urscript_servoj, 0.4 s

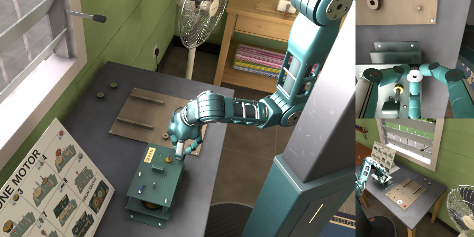R joints -88 -11 124 -36 -93 -121, 152 271 93, 0 0 -100, -93 -36 0, 19, tips 0 -17 152, 15 9 152, -16 9 152. Torso joints 751. Base. Camera -434 617 892, 63 -34 -70, -40 -91 9
servoj([-1.5422, -0.1873, 2.1580, -0.6324, -1.6233, -2.1152])
rq_move(222)
set_thumb([0.000, -0.017, 0.152])
set_index([0.015, 0.009, 0.152])
set_middle([-0.016, 0.009, 0.152])
set_torso([0.751])
set_base([0.000, 0.000, 0.0000])

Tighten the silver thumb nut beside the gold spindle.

servoj([-1.5626, -0.0873, 2.0679, -0.7490, -1.9229, -1.7637])
rq_move(249)
set_thumb([0.000, 0.002, 0.141])
set_index([-0.010, -0.006, 0.135])
set_middle([0.010, -0.006, 0.135])
set_base([0.000, 0.000, 0.0001])
